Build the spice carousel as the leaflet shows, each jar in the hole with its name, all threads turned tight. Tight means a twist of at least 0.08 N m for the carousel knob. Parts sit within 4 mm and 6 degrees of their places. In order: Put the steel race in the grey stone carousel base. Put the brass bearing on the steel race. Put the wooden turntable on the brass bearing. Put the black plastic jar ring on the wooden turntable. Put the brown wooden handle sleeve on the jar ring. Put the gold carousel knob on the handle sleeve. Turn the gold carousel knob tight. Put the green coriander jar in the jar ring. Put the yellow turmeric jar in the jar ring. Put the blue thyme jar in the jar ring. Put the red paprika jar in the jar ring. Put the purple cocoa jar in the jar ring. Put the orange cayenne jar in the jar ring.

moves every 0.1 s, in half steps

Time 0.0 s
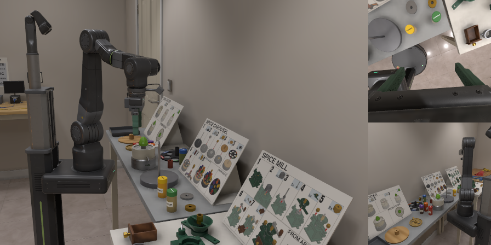C513 R457582579500600500503500400110e402500650

R499498502500500500462
R507500504499506504500
R516500509499516508500
R529500514501528515500
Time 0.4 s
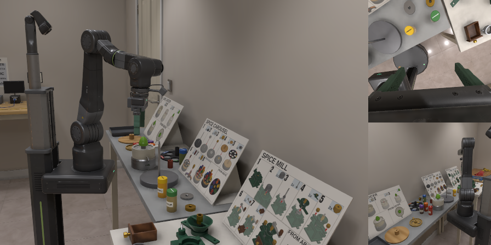C513 R459582580495600500495500400098e403501649

R540498519503540524500
R547506524506546527500
R547514524508546526500
R550538527511546525500
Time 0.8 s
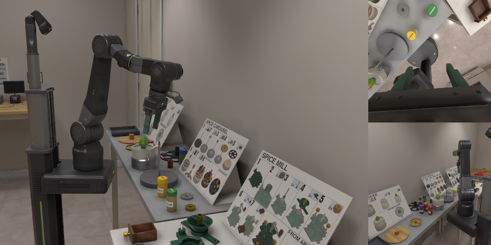C513 R470584585477597510461500408072e417505643

R555566530513548525500
R557586531514548523500
R556592529515544519500
R552596527516538516500
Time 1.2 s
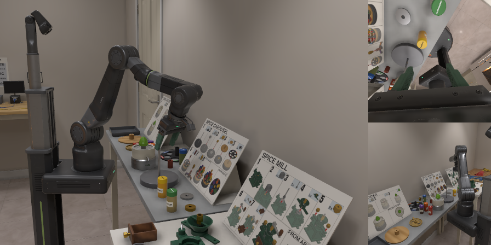C513 R482601590468591527434500425072e436516633

R550598527515536513500
R548598528515534511500
R548598526516532509500
R549598524516532509500
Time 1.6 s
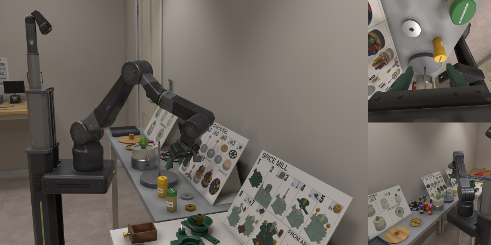C513 R495626597469582549415500447072e451531624

R547600524514532509500
R539588521513528504500
R532570517512522502500
R522550511506514502500
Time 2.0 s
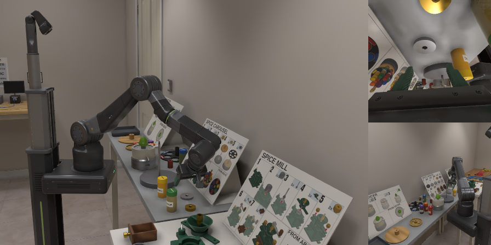C513 R503644600476575562407500464072e461546617

R512530508504508501500
R507512504503504499500
hold
hold
hold
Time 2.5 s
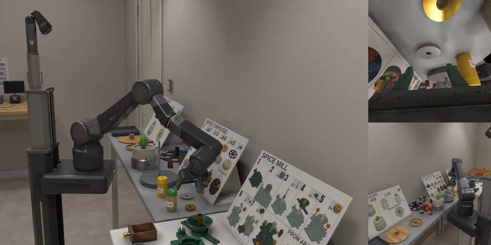C513 R505647601478574563406500466072e463549616

hold
R497498503
R497496503
R497496503
hold
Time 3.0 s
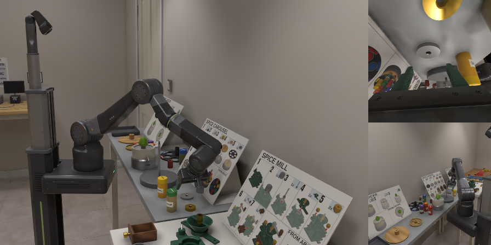C513 R505647601478574563406500466072e462549616

hold
R497500501
R497516503500502500500
R499532504
R499538502
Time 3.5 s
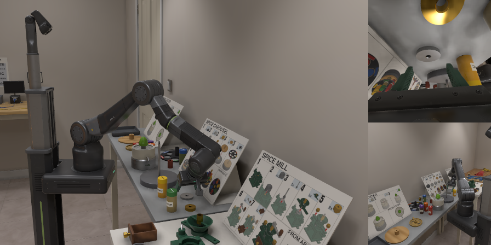C513 R505651601478574563406500467072e463551616

R497534501
R497524501498500499500
R497514501
R499506504
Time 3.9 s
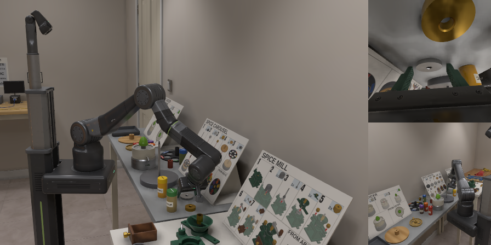C513 R505656601478574563406500467072e465554615

hold
R499498502500500500460
R497498501500500500460
R497498501500500500460
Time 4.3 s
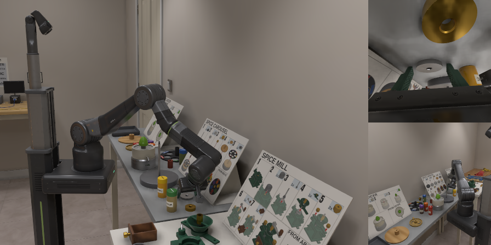C513 R505657601478574563406500467072e465554615

hold
R497498501500500500460
R497498501500500500490
R497498501500500500490
R499498502500500500490
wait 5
